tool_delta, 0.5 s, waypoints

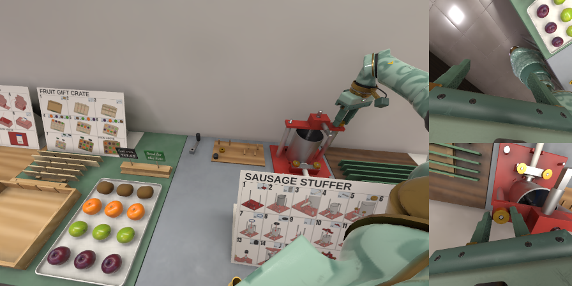R 485 398 533, -1 100 -1, -95 -2 -31, 36. L -512 284 -78, 0 100 1, 87 0 49, 110. Base. Camera 627, 0 69 72, 100 0 0

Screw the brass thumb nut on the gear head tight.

R500500500499500365500 L500500500
